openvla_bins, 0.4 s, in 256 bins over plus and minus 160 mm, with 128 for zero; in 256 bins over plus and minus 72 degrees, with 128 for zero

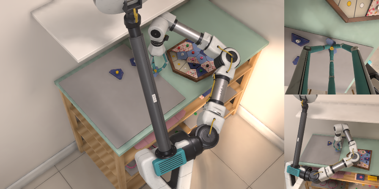R 69 -126 1791, -1 59 81, 40 74 -53, 10, tips 0 -10 199, 10 6 199, -11 7 199. Base. Camera 1445, 0 -58 -81

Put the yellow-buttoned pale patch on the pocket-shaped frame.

178 75 167 128 105 95 0 128 128 128 128 128 128 128 128 128 128 128 128
